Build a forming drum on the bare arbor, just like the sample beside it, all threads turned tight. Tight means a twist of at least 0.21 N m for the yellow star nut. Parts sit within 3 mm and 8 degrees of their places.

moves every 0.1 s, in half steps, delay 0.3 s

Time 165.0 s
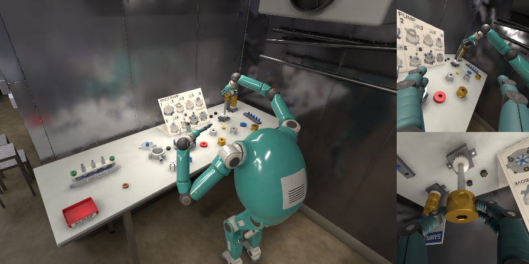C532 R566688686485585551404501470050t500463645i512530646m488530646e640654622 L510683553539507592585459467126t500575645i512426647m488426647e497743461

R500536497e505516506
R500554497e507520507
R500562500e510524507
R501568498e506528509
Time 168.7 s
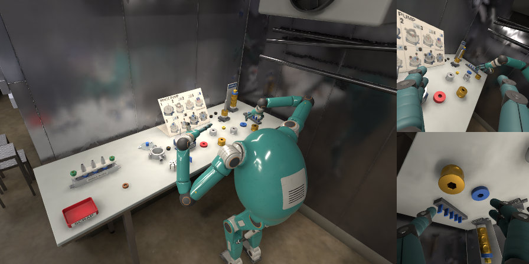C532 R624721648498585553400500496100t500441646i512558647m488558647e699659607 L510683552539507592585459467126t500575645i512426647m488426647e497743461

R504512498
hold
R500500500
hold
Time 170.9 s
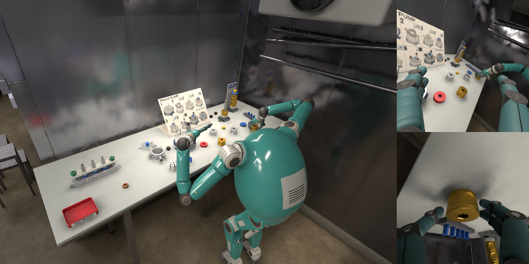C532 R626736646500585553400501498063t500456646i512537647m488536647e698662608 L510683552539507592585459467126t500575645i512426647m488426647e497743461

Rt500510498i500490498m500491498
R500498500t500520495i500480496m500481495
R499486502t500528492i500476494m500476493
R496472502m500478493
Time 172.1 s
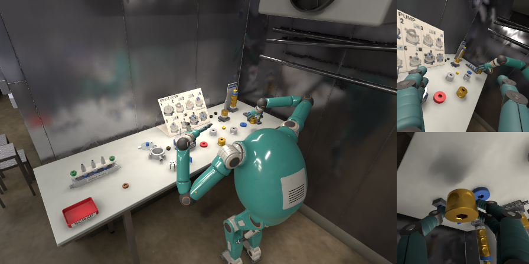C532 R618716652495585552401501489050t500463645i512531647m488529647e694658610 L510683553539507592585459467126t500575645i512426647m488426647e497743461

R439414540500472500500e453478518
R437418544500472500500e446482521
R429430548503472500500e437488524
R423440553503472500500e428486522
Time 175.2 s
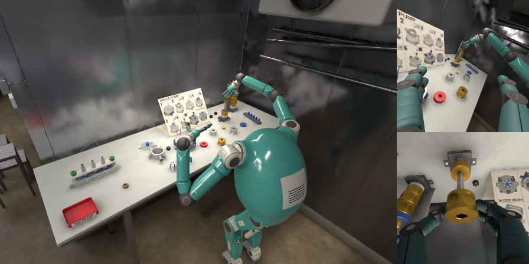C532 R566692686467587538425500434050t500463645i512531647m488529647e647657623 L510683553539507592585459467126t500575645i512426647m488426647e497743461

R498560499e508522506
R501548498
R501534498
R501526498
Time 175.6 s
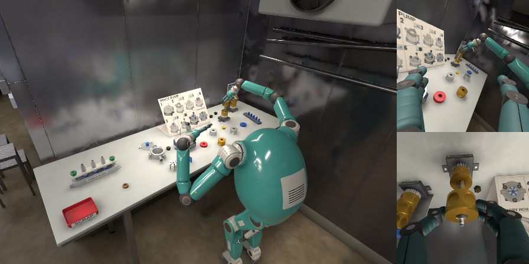C532 R566705686467587538425500434050t500463645i512531647m488529647e649663625 L510683553539507592585459467126t500575645i512426647m488426647e497743461

R498516499
R501506498
hold
hold
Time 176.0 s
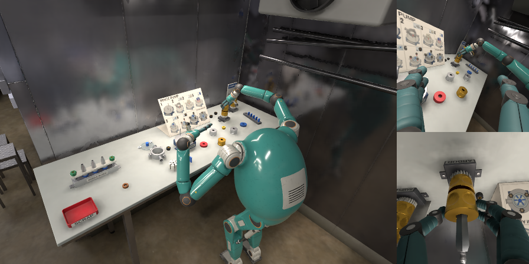C532 R566713686467586538425500434050t500463645i512531647m488529647e650666625 L510683553539507592585459467126t500575645i512426647m488426647e497743461

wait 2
R502498497t500515497i500488497m500488497
R505496493t500501500i500499500m500499500
R507494490t500499500i500502500m500501500
R512494486500498500500t500498500i500503500m500503500
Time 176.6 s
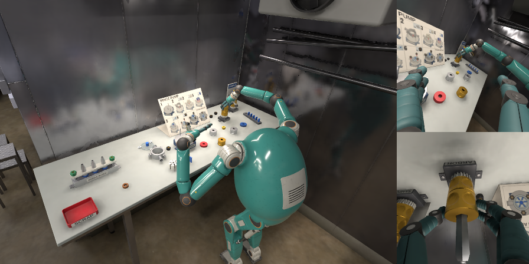C532 R566714686467586538425500434050t500463645i512531647m488529647e650666625 L510683553539507592585459467126t500575645i512426647m488426647e497743461

R521490473501496498500t500497500i500504500m500503500
R529488462502494501500t500493500i500510500m500511500
R533484447503490502500t500485500i500517500m500520499
R529486428503488502500t500480500i500522500m500524499
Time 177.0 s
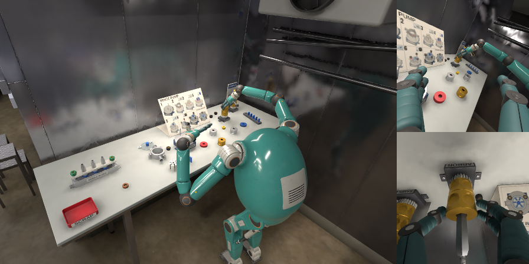C532 R567712684466586538425500434056t500460646i512533647m488533647e653665625 L510683552539507592585459467126t500575645i512426647m488426647e497743461

R509494411503486502500t500486500m500517499e552480485
R486504402500486500500t500494499i500510499e527482490
R473510397498488499500e508490496
R471512396498488499500
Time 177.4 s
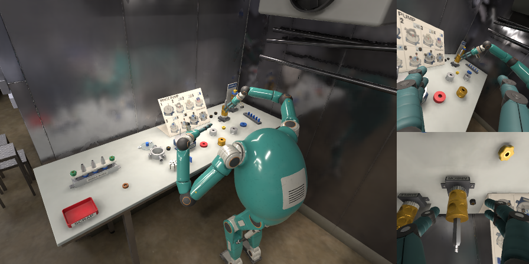C532 R574709671462584538430501428091t500444646i512552647m488553647e666663623 L510683553539507592585459467126t500575645i512426647m488426647e497743461

R471512396500488500500
R471512396500488500500t500499500
R471510396499486502500
R470510398497486500500
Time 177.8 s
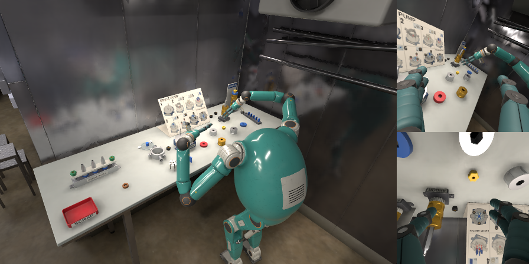C532 R568712645458584534438501421099t500441645i512558647m488558647e668660622 L510683553539507592585459467126t500575645i512426647m488426647e497743461

R471512396498488499500
R471512396500488500500e452494505
R471512399500488500500e448494505
R473512400498488499500e442492503
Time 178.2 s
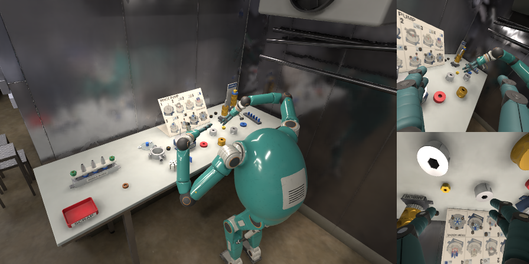C532 R562714622455584529446501416100t500440645i512558647m488558647e662660623 L510683553539507592585459467126t500575645i512426647m488426647e497743461

R474516408498488499500e442498503
R478526423500488500500
R483532444499490502500
R489538463500494500500
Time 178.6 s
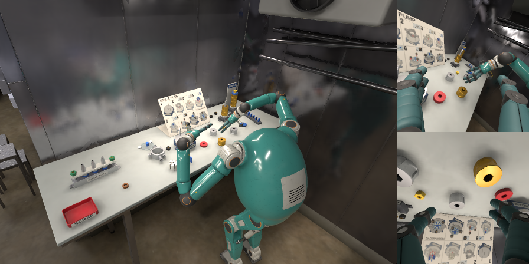C532 R557717601453585525453501412100t500440645i512558647m488558647e649659624 L510683552539507592585459467126t500575645i512426647m488426647e497743461

R493534478500496500500
R496524488500496500500
R499512494
hold
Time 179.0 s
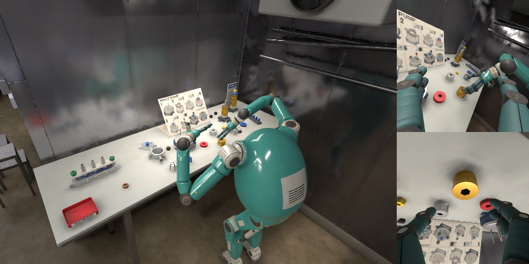C532 R554724592452584523458501409100t500440645i512558647m488558647e642662624 L510683552539507592585459467126t500575645i512426647m488426647e497743461

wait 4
R500500503
hold
hold
hold
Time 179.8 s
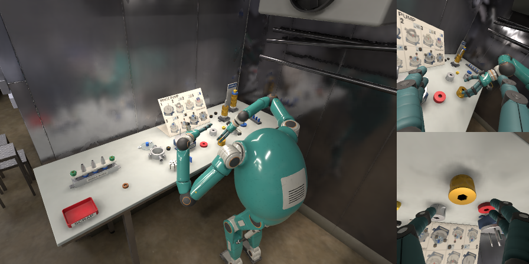C532 R554726591451584522459501409100t500440645i512558647m488558647e641665624 L510683552539507592585459467126t500575645i512426647m488426647e497743461

R500516500t500509500i500491500m500492500
R503534500498500499500t500513500i500488500m500488500
R504542498i500488500m500488500
R504536498t500507500i500488500m500488500
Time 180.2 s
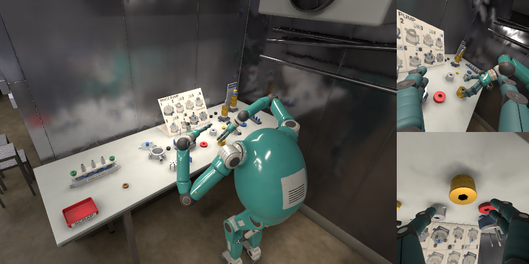C532 R554727591451584523459501409098t500442645i512557646m488557647e641665625 L510683552539507592585459467126t500575645i512426647m488426647e497743461

R503528500500498500500t500504500i500488500m500488500
R502520501t500504500i500488500m500488500
Rt500506500i500488500m500488500
Rt500508500i500488500m500488500
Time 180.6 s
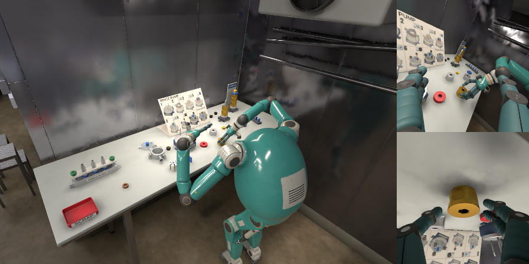C532 R555734591452585522459500409073t500453645i512543646m488543647e640670625 L510683552539507592585459467126t500575645i512426647m488426647e497743461

R500500500t500512500i500501500m500501500
Rt500512500
Rt500503500i500496499m500496499
Rt500511498i500483497m500484497
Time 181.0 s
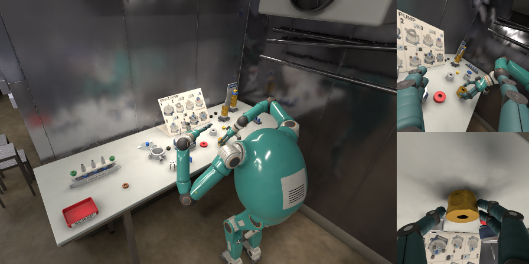C532 R555736591451585521460500408055t500460645i512532647m488532647e641672625 L510683552539507592585459467126t500575645i512426647m488426647e497743461

R498498499t500520494i500474494m500475494
R499488502t500526492i500474493m500476493
R500472503t500528492m500477494
R499448504
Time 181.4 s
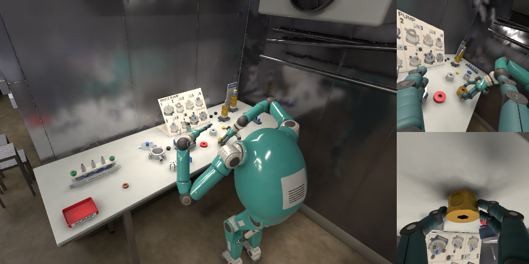C532 R555736591452585521460500408051t500463646i512532647m488532647e641672625 L510683552539507592585459467126t500575645i512426647m488426647e497743461

R501430506e515446493
R503412507
R503404510
R504404518
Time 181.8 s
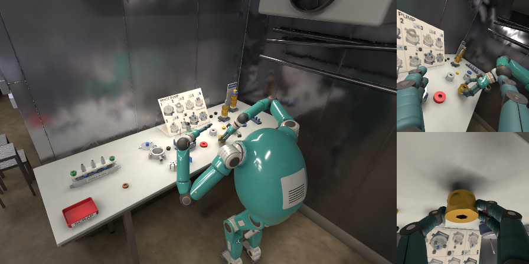C532 R555727592452585521460500408050t500463645i512531647m488530647e642665625 L510683553539507592585459467126t500575645i512426647m488426647e497743461

R506412529
R508418545500502500500
R509426563500504500500
R512440583500506500500
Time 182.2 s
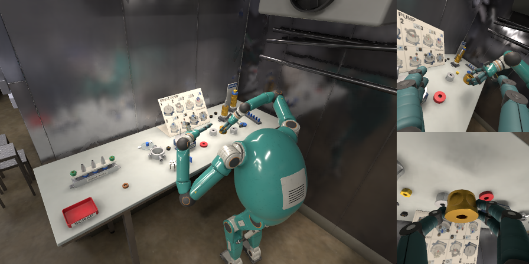C532 R556708596452585521460500408050t500463645i512531647m488530647e649655622 L510683552539507592585459467126t500575645i512426647m488426647e497743461

R516454595500508500500e541494495
R516462602502508501500e533496494
R515462604502506501500e530500496
R517468603501506498500e516504499
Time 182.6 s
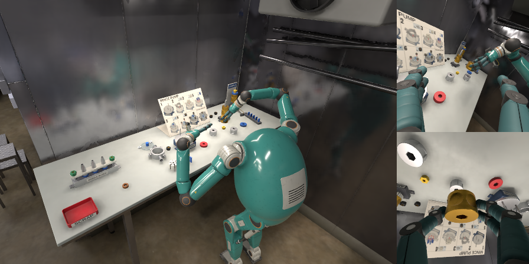C532 R558695613453585523456500410050t500463645i512531647m488530647e657652621 L510683552539507592585459467126t500575645i512426647m488426647e497743461

R517464603503506500500e510504500
R516466602502508501500e502504501
R516468602502508501500e494500501
R516470602500506500500e487496501
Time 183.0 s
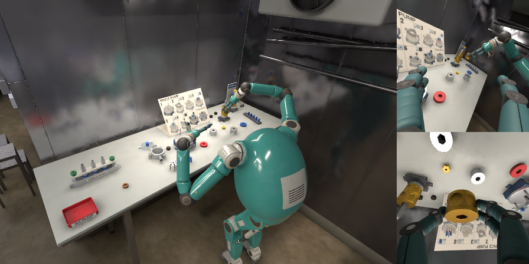C532 R561689636454585525452501412050t500463645i512531647m488530647e662653621 L510683553538507592585459467126t500575645i512426647m488426647e497743461

R515472604500506500500
R514474598502506501500
R514484591503506500500
R514492584503506500500
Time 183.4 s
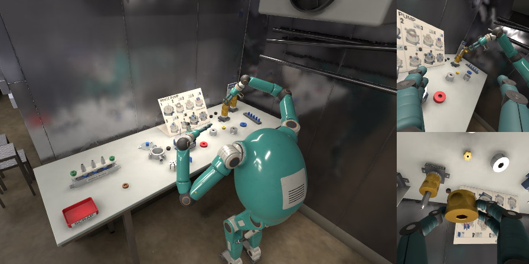C532 R563683659455585527448500415050t500463645i512531647m488530647e659653621 L510683553538507592585459467126t500575645i512426647m488426647e497743461

R513500575502506501500
R509506563502506501500
R507506549
R505508531
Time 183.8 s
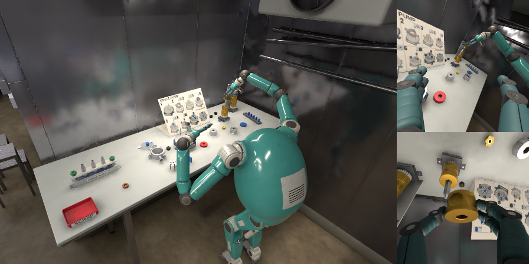C532 R566682678457585529445501417050t500463645i512531647m488530647e652655622 L510683553538507592585459467126t500575645i512426647m488426647e497743461

R504510518500502500500
R503506507
hold
hold
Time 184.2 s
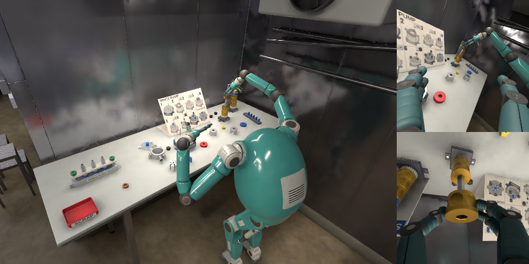C532 R567684686457585530444501417050t500463645i512531647m488530647e649656623 L510683553538507592585459467126t500575645i512426647m488426647e497743461

R501494498
hold
hold
hold
hold
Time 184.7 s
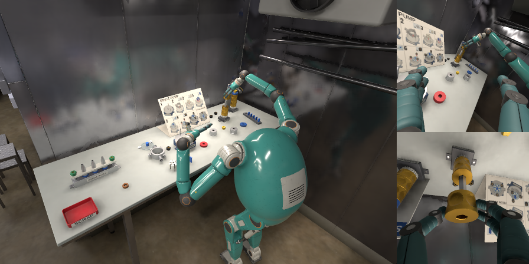C532 R567685686457585530443501418050t500463645i512531647m488530647e648657623 L510683553539507592585459467126t500575645i512426647m488426647e497743461

hold
R501494496
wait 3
R498502499501500498500
R495510497500502497500
R496518495
R498522496e506504502
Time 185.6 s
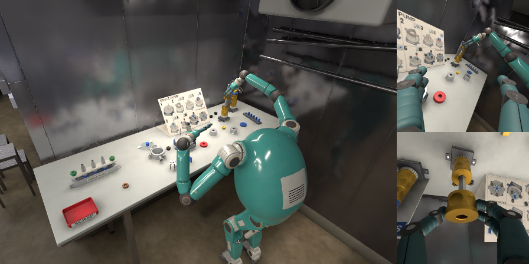C532 R567685686457585530443501418050t500463645i512531647m488530647e648657623 L510683553539507592585459467126t500575645i512426647m488426647e497743461

R501524498e508506503
R501524498e508508503
R501532498e509512504
R501540498
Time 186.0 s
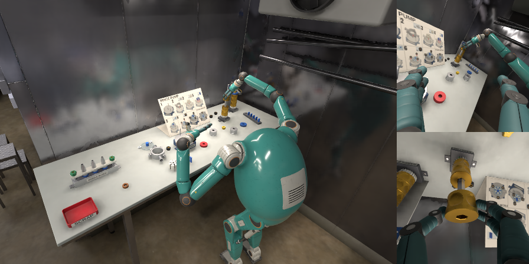C532 R566690686459586530442501418050t500463645i512531647m488530647e649659624 L510683553539507592585459467126t500575645i512426647m488426647e497743461

R501540498
R500528500
R500520497
R500516497
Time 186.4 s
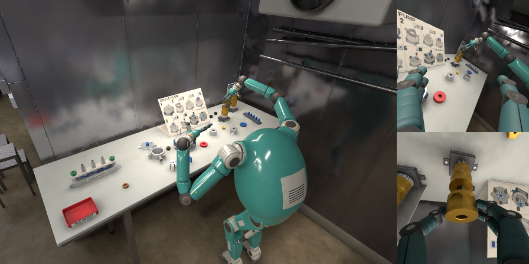C532 R566699686459586530442501418050t500463645i512531647m488530647e651662625 L510683553539507592585459467126t500575645i512426647m488426647e497743461

hold
R501498498
R501496498
hold
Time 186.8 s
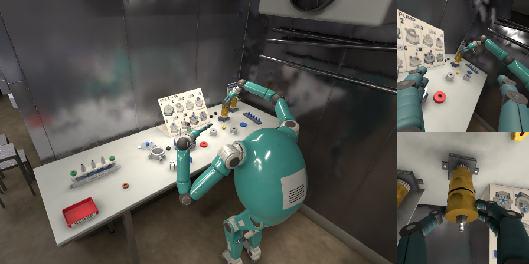C532 R566704686458586530442501418050t500463645i512531647m488530647e652664625 L510683553539507592585459467126t500575645i512426647m488426647e497743461

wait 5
R504500498t500515497i500488498m500489498
R506498495t500499500i500499500m500499500
R510496493t500498500i500501500m500501500
R514496490t500498500i500503500m500503500
R524492483499504504500t500498500i500504500m500504500
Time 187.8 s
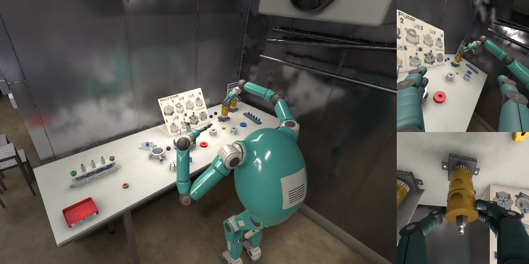C532 R566704686458586530442501418051t500463646i512531647m488530647e653664625 L510683553539507592585459467126t500575645i512426647m488426647e497743461

R536490477499506509500t500493500i500511500m500511500
R552490468499510512500t500485500i500518500m500518500
R561496460498516513500t500482500i500522500m500522500e591490479
R563518459499524509500t500488500e585488474
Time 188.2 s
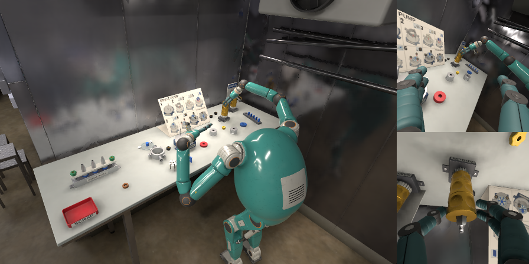C532 R570702683457585531441499419057t500459646i512534647m488534647e661664624 L510683552539507592585459467126t500575645i512426647m488426647e497743461

R561540462499530504500m500508499
R558556467498534503500
R558562470498536503500
R560564471500536503500
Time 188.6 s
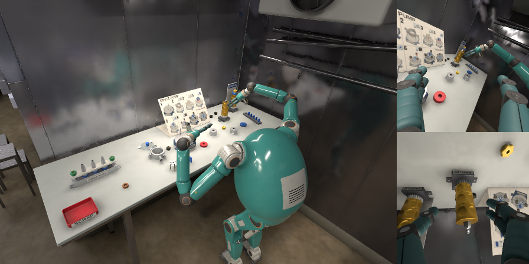C532 R583704675456581537430494429096t500442646i512555647m488555647e679662619 L510683552539507592585459467126t500575645i512426647m488426647e497743461

R555562471500534503500
R547558475500532503500
R538554481499528502500
R528548485499524502500
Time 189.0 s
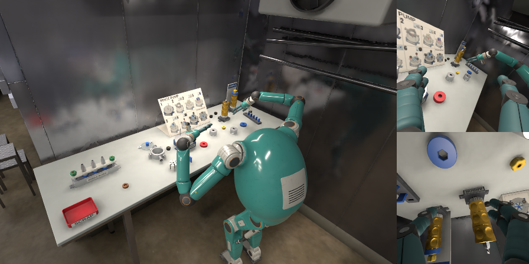C532 R596717669465580548414492450098t500442646i512557647m488556647e689664615 L510683552539507592585459467126t500575645i512426647m488426647e497743461

R520540489500518500500
R512530494500512500500
R508520496500508500500
R504510498
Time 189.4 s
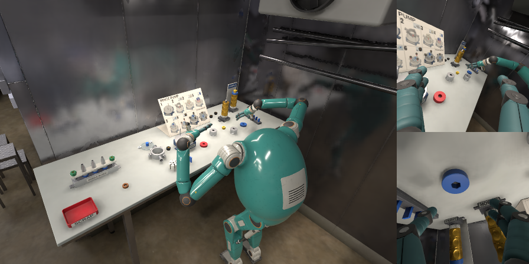C532 R604728665474580554406491468098t500442646i512557647m488556647e691667614 L510683552539507592585459467126t500575645i512426647m488426647e497743461

R500502500500502500500
R500500500
hold
R500500500
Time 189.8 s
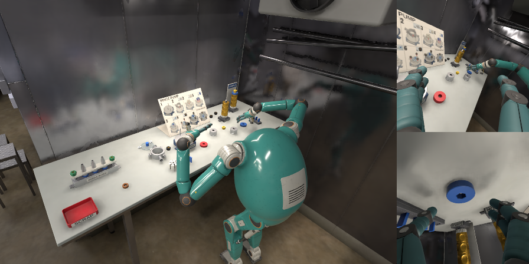C532 R606732664477580555404491472098t500442646i512557647m488556647e691668614 L510683552539507592585459467126t500575645i512426647m488426647e497743461

hold
R500502500t500506500i500497500m500496500
R500516497t500514500i500489500m500488500
R498530496500498500500m500488500
R500530497t500508500i500489500m500488500
R500524500i500489500m500488500
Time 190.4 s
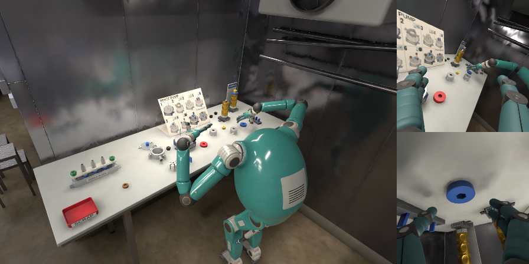C532 R606733664477580555404491473093t500445646i512556647m488555646e691669615 L510683552539507592585459467126t500575645i512426647m488426647e497743461

R500514500t500502500i500489500m500488500
Rt500504500i500488500m500488500
Rt500507500i500488500m500494500
Rt500511500i500495500m500495500
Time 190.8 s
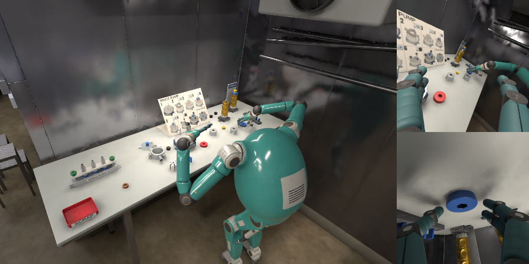C532 R606739663476580555404491472069t500455646i512542647m488540647e690671615 L510683552539507592585459467126t500575645i512426647m488426647e497743461

Rt500512500i500494500m500496500
Rt500502499i500497499m500498500
Rt500504499i500490498m500495499
Rt500508498i500486497m500493498
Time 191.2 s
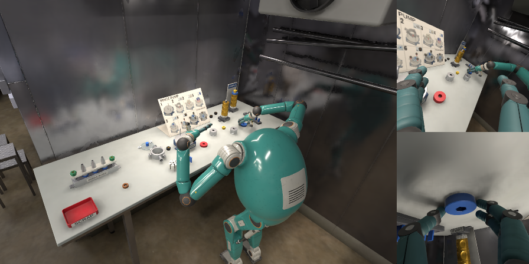C532 R606739663476580555404491472054t500461646i512532647m488531647e690671615 L510683552539507592585459467126t500575645i512426647m488426647e497743461

R500496500t500512498m500492498
R500488500t500514497i500485497m500492498
R497474500t500514497i500484497
R493458503m500494499
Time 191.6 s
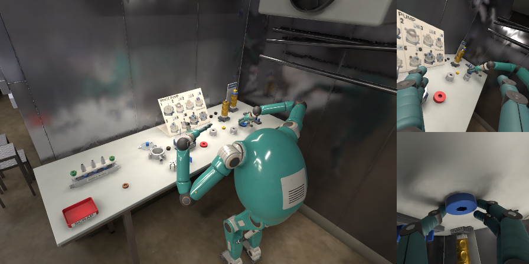C532 R606739663476580555404491472050t500462646i512532647m488526646e690671615 L510683552539507592585459467126t500575645i512426647m488426647e497743461

R487442508e496474499
R478426514500496500500
R467416518500492500500
R459416523498490499500
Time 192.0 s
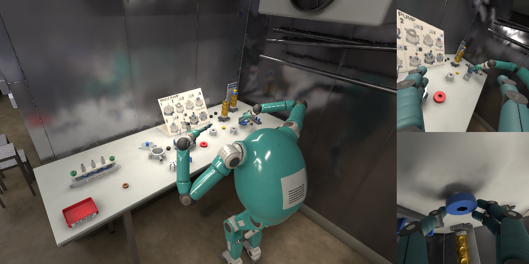C532 R605732664476580555404491472047t500463645i512532647m488524645e690667615 L510683552539507592585459467126t500575645i512426647m488426647e497743461

R455412529500488500500
R452410530500486500500
R453410528500486500500
R453408528499486502500e454474514
